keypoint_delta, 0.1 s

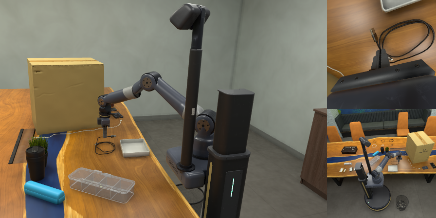R -321 682 1606, -1 100 -1, 27 -1 -96, 3. Camera 1491, 2 29 96, 100 -6 0

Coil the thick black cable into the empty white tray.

R509512501503501496496501504
